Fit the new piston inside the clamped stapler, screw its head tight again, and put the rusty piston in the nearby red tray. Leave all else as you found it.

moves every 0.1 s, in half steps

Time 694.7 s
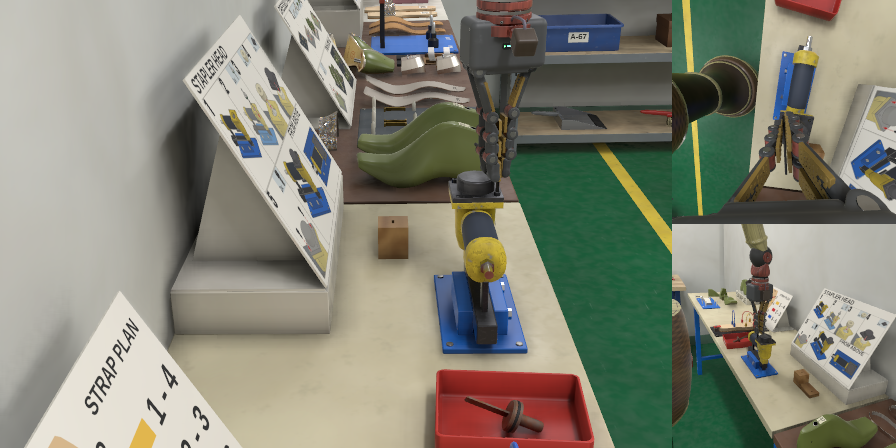C523 R549590513501600500401501484003e597429522

R503494503
hold
hold
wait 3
R502494504
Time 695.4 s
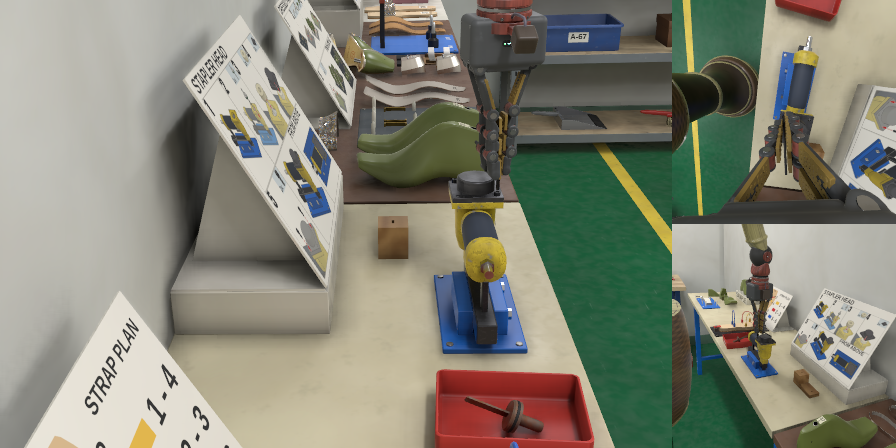C523 R550590513501600500401501484003e597428522

hold
hold
hold
R503474501
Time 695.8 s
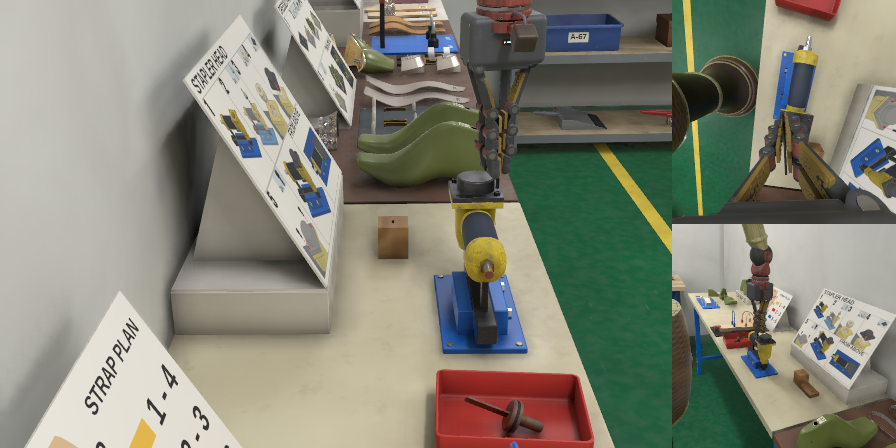C523 R550590514501600500401501484003e598428522

R500454500500496500500
R490454493499480498500
R483476488500460491500
R468496477500436487500
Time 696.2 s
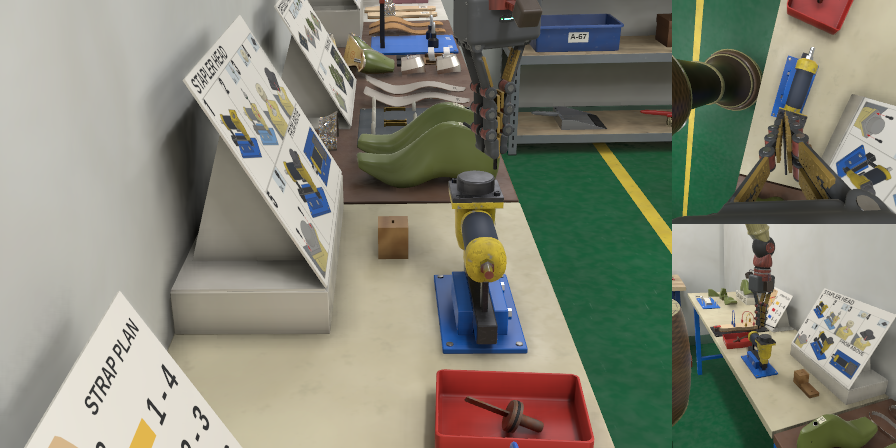C523 R547583512504600501406504466003e600425522

R455506470501416482500
R451510465501406482500
R453508464501402482500
R456508465501400482500
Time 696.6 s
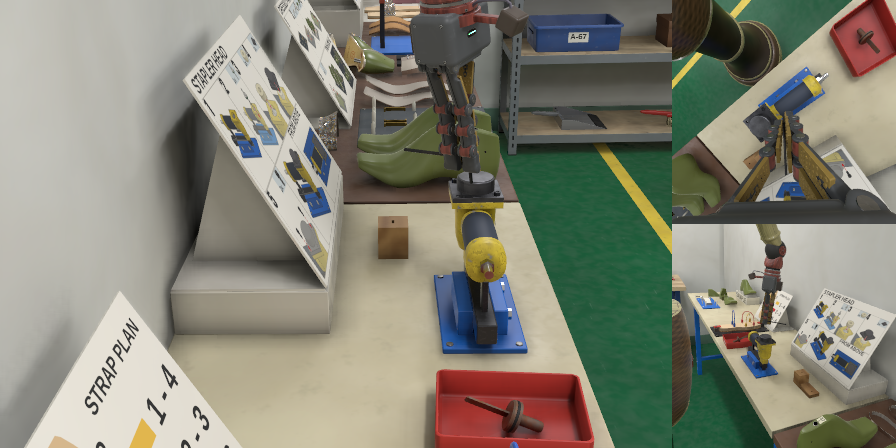C523 R537585504516599507447515417003e590433516

R454508466501400482500
R452512467501402482500
R449516466501406484500
R449530466502416486500
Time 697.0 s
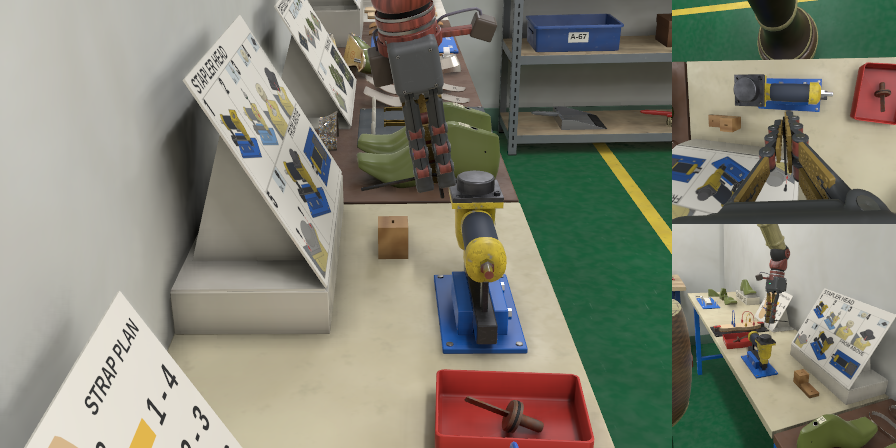C523 R527589497520596520512518402003e581442507

R451548465504426489500
R452566467505438491500
R452578467506446495500
R450590468505454498500
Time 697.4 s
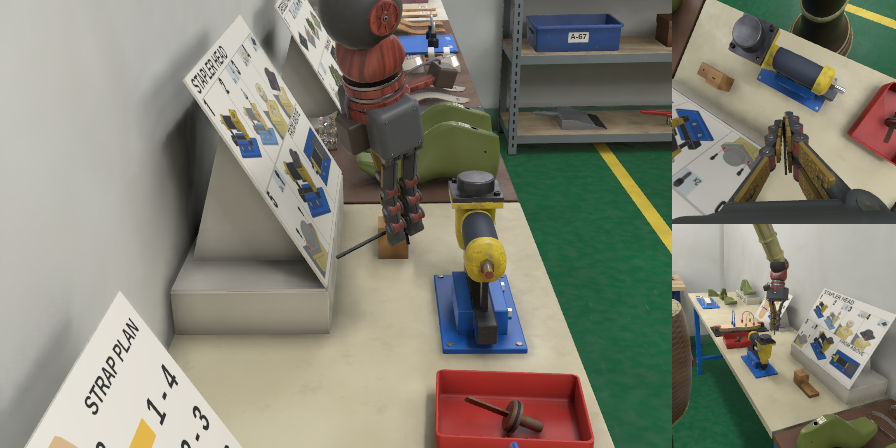C523 R516602490516594531552519416003e572458498

R452598467504458500500
R458600471504464500500
R468594477503472501500
R482578489501484502500
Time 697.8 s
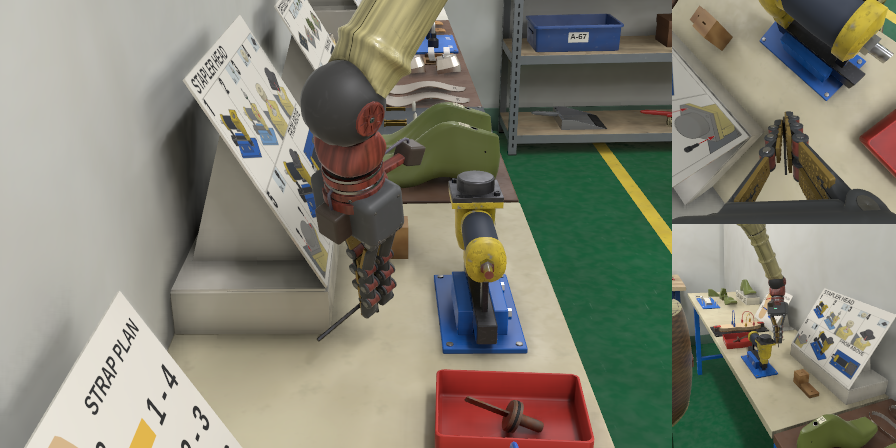C523 R508622485511592537570520431003e566478490

R494560496499492503500
R500532500
hold
hold
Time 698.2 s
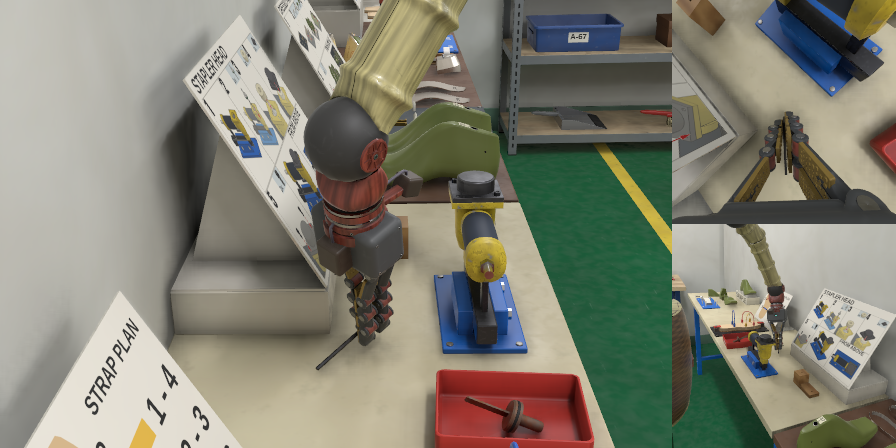C523 R507629484509593537571520432003e564485489

hold
hold
R501498502
R501502502
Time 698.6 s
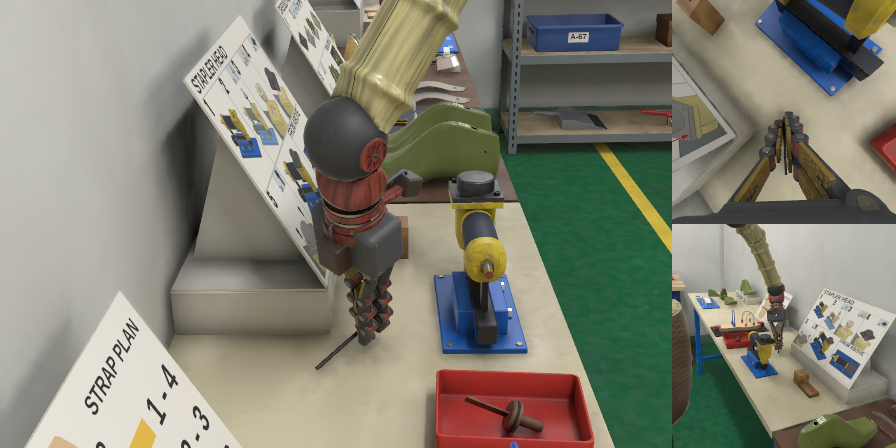C523 R507629484509593537571520432003e564485489

R503504503
R503504503
R503504501
R503496501
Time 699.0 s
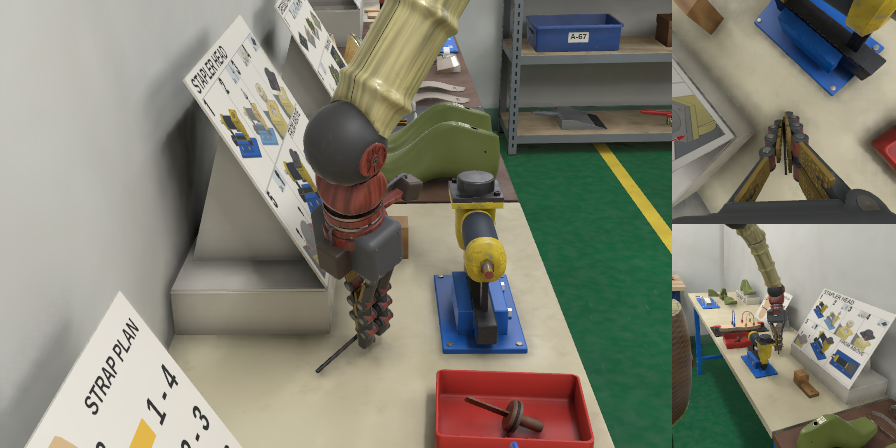C523 R507630484509592537571520432003e564486488

hold
hold
hold
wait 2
R502496504500500500524
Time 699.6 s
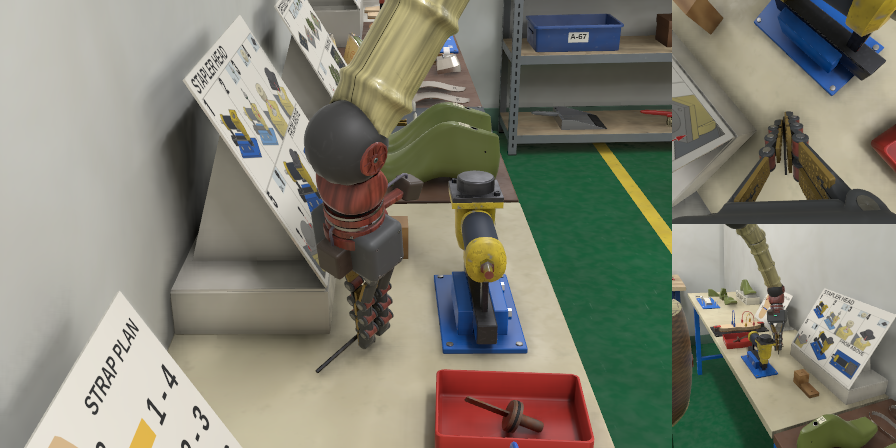C523 R507630484509593537571520432003e564486488

R502494504
R501492502500500500539
R503490501
hold
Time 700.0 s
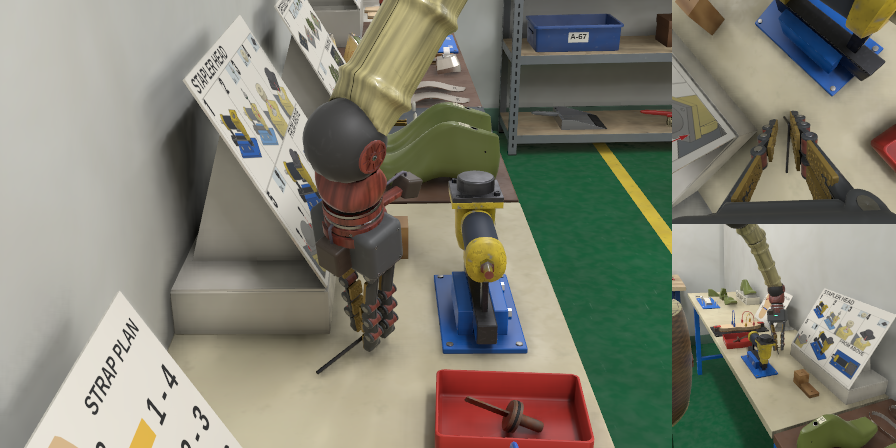C523 R507629484509593537571520432024e564486489

R503492501
hold
hold
hold
